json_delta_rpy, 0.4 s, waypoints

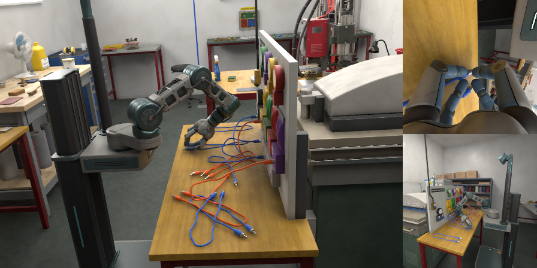R 319 188 830, -72 6 -69, -43 75 51, 19, tips 0 -21 154, 19 0 153, 0 17 153, -18 0 153. Base. Camera 522 -1462 1522, -8 93 -36, 100 6 -7

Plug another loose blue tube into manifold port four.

{"arm": {"position": {"x": 0.3, "y": 0.8, "z": -3.6}, "rotation": {"roll": -0.1, "pitch": 0.1, "yaw": 0.0}, "grip": 0.18, "thumb": {"thumb_x": 0.0, "thumb_y": -6.4, "thumb_z": 3.2}, "index": {"index_x": 2.8, "index_y": 0.0, "index_z": 4.5}, "middle": {"middle_x": 0.0, "middle_y": 3.0, "middle_z": 4.0}, "ring": {"ring_x": -8.0, "ring_y": 0.0, "ring_z": 4.6}}, "base": {"forward": -0.2, "left": 0.0, "turn_left": 0.0}}
